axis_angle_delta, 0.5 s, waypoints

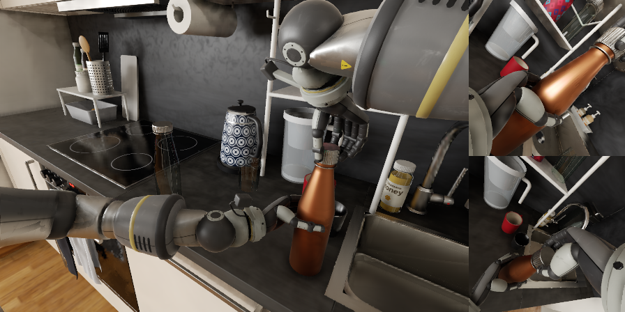R 565 -21 267, 0 0 -100, 91 -42 -1, 29, tips 9 18 104, 20 59 106, 4 60 106, -11 50 102, -23 52 92. L 566 -32 134, 24 -97 0, -97 -24 -2, 57, tips 14 -5 104, 18 -74 105, 4 -74 106, -10 -76 102, -23 -79 90. Camera 163 -94 433, 76 50 -43, 56 -83 3

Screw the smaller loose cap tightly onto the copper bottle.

right position: 0.3 -0.1 -0.2; rotation: -0.01 0.00 -1.00 60.8; gripper: 1.4; thumb: 0.9 3.3 -1.2; index: -0.3 -2.2 -0.7; middle: 0.0 -1.3 -0.4; ring: 0.0 0.0 0.0; little: 0.0 0.0 0.0
left position: 0.0 0.0 -0.5; rotation: -0.31 0.94 0.11 0.9; gripper: 4.2; thumb: -0.4 -3.7 -0.8; index: -0.1 1.7 -0.1; middle: -0.1 0.9 -0.1; ring: 0.0 0.5 0.0; little: -0.1 0.4 0.2
